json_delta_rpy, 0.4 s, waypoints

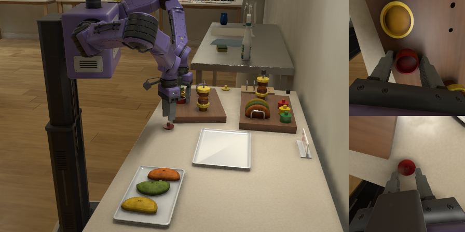R 346 -176 56, 0 0 -100, 46 -89 0, 35. L 400 36 45, 0 0 -100, 94 -35 0, 56. Base. Camera 339 -1600 649, 2 92 -39, 100 -2 1

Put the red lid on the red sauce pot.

{"right": {"position": {"x": -0.6, "y": 0.0, "z": -23.1}, "rotation": {"roll": -0.1, "pitch": 0.0, "yaw": 0.1}}, "left": {"position": {"x": 1.3, "y": 5.3, "z": 39.2}}, "base": {"forward": 0.2, "left": 0.0, "turn_left": 0.0}}
